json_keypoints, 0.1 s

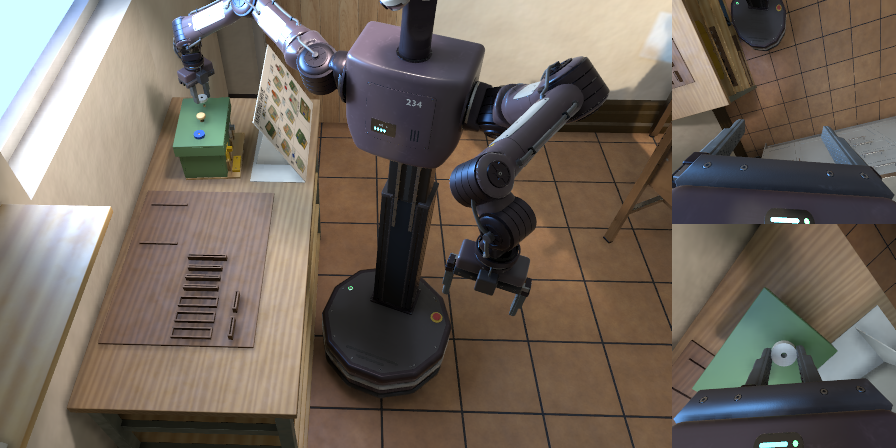R -113 -752 1071, 0 0 -100, -93 35 0, 35. L 545 286 1403, 0 0 -100, 0 100 0, 110. Base. Camera 1137 254 2266, -58 -24 -77, -38 93 -1
{"right": {"points": [-112.2, -752.5, 1190.7, -87.0, -761.9, 1070.6, -138.1, -742.5, 1070.8]}, "left": {"points": [545.1, 285.4, 1523.5, 544.8, 350.6, 1403.6, 544.8, 220.6, 1403.4]}, "base": [0.0, 0.0, 0.000]}

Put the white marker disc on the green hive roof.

{"right": {"points": [-112.5, -752.2, 1187.4, -90.1, -760.6, 1067.3, -135.6, -743.3, 1067.4]}, "left": {"points": [544.4, 285.0, 1523.8, 544.3, 350.3, 1404.0, 544.3, 220.3, 1403.7]}, "base": [0.0, -0.2, 0.000]}
